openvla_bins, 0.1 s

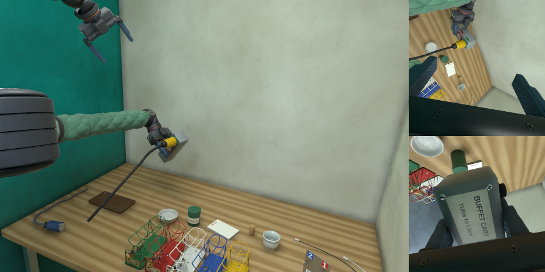R -153 76 1325, 57 78 -26, 64 -23 73, 56. L -304 -303 996, 38 58 72, 75 -65 13, 110. Camera 747, 4 -95 -31

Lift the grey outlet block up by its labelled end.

126 118 120 118 126 118 106 128 128 128 128 128 128 255
